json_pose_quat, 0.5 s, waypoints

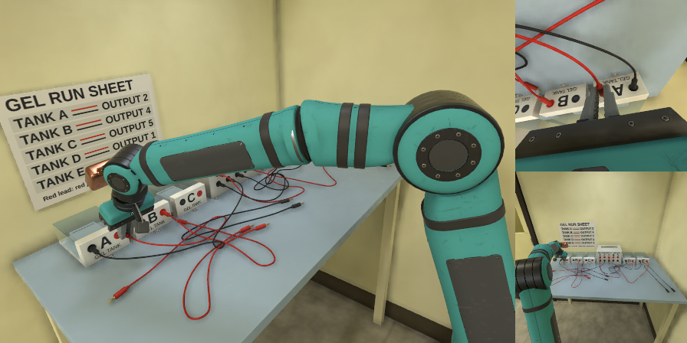R 889 87 76, 49 -11 -87, 21 98 0, 11. Camera 258 506 505, 46 -80 -40, -88 -47 -7
{"arm": {"position": [0.889, 0.087, 0.076], "rotation": [0.256, 0.099, 0.961, -0.028], "gripper": 0.011}}

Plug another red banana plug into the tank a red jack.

{"arm": {"position": [0.905, 0.085, 0.054], "rotation": [0.259, 0.100, 0.960, -0.026], "gripper": 0.000}}
